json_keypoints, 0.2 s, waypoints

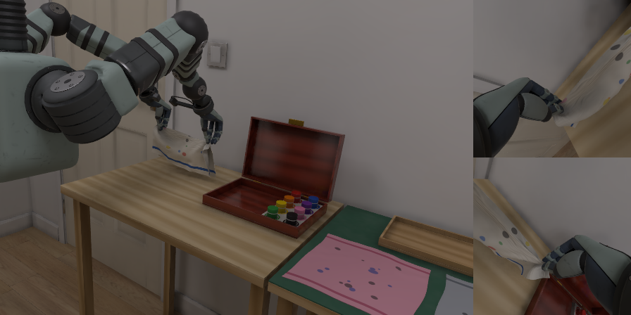R 623 -25 153, 0 -1 -100, 100 5 0, 0, tips 12 34 104, 18 43 106, 3 41 106, -10 38 102. L 614 188 154, 0 0 -100, -100 -4 0, 0, tips 14 -32 104, 19 -43 106, 3 -40 105, -11 -38 102. Base. Camera -276 -797 470, 77 56 -30, 61 -79 8
{"right": {"points": [622.9, -24.3, 273.0, 613.2, -25.8, 153.0, 633.2, -24.8, 153.1], "thumb": [11.6, 33.6, 104.2], "index": [17.8, 42.6, 105.6], "middle": [3.1, 41.4, 105.8], "ring": [-10.5, 38.4, 102.5]}, "left": {"points": [614.7, 189.0, 273.9, 604.2, 188.0, 154.0, 624.2, 188.7, 153.9], "thumb": [13.6, -31.9, 104.3], "index": [18.8, -42.9, 105.8], "middle": [3.3, -39.7, 104.6], "ring": [-10.8, -38.3, 102.3]}, "base": [0.0, 0.0, 0.000]}

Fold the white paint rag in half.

{"right": {"points": [625.6, -24.4, 275.8, 616.6, -25.2, 155.7, 636.5, -24.1, 155.9], "thumb": [19.7, 73.8, 76.3], "index": [14.7, 17.3, 90.9], "middle": [4.7, 27.0, 97.0], "ring": [-10.5, 38.8, 102.4]}, "left": {"points": [616.3, 188.8, 275.8, 606.3, 188.6, 155.8, 626.3, 189.4, 155.8], "thumb": [19.3, -72.4, 77.3], "index": [13.9, -15.4, 89.6], "middle": [4.5, -28.5, 97.6], "ring": [-10.7, -38.8, 102.3]}}
